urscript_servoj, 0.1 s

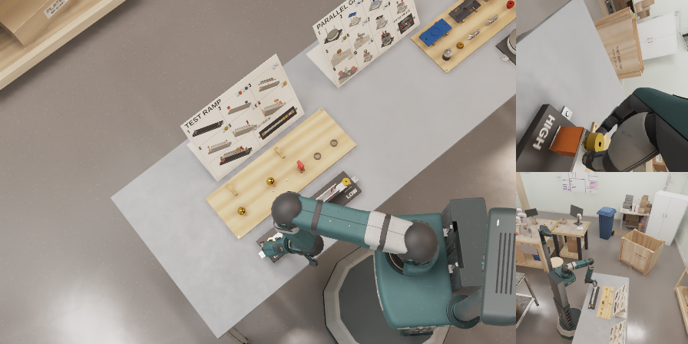R joints 18 82 114 -63 -45, 459 -146 75, 14 -49 -86, 96 27 0, 12, tips 15 27 125, 15 66 126, 6 43 74. Torso joints 975. Base. Camera 360 371 2363, 6 -32 -95, -100 5 -8
servoj([0.3205, 1.4267, 1.9954, -1.0954, -0.7790])
rq_move(223)
set_thumb([0.015, 0.027, 0.125])
set_index([0.015, 0.066, 0.126])
set_middle([0.006, 0.043, 0.074])
set_torso([0.975])
set_base([0.000, 0.000, 0.0000])

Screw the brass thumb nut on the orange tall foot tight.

servoj([0.3205, 1.4238, 1.9985, -1.0956, -0.7785])
rq_move(255)
set_thumb([0.016, 0.039, 0.121])
set_index([0.017, 0.053, 0.122])
set_middle([0.006, 0.043, 0.073])
